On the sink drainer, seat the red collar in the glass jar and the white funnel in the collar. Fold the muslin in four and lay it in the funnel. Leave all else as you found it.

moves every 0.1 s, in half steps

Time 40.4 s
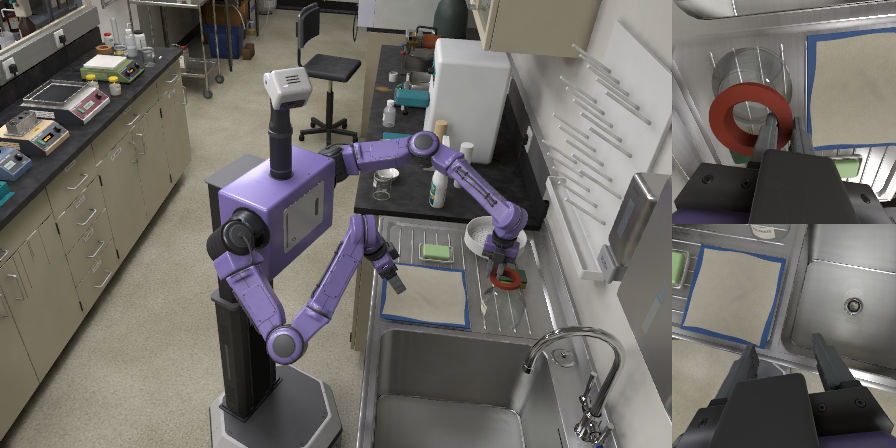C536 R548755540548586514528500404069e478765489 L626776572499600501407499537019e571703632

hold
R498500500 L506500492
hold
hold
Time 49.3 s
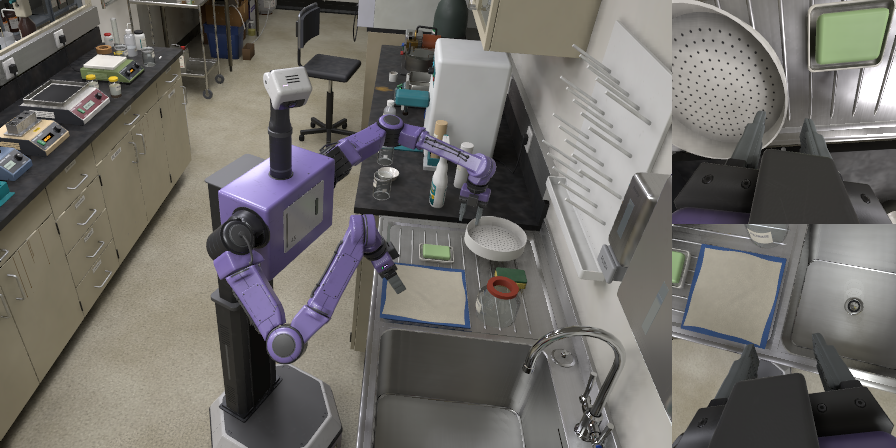C536 R548755540548586514529500404069e478765489 L624785657499600500407499536045e549717693

L500556500
L498546500
L498528500
L500512498
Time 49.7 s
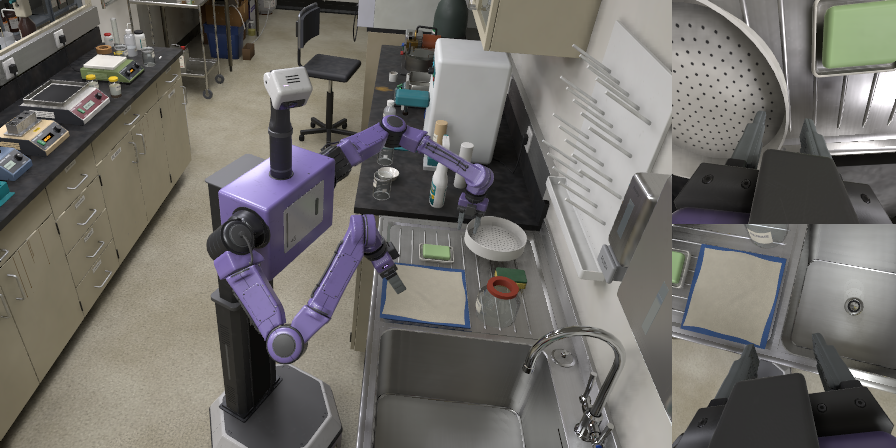C536 R548755540548586514529500404069e478765489 L624793657499600500407499536045e551717691

hold
L500500498500500500460
L500498500500500500460
L500498500500500500473
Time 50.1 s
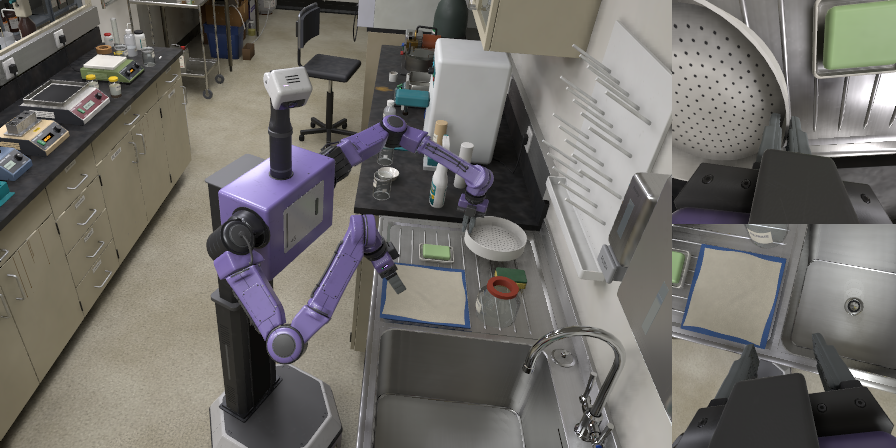C536 R548755540548586514529500404069e478765489 L624794657499600500407499536005e551716691

hold
L500500500
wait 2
L500478500
L500456494
L499426476
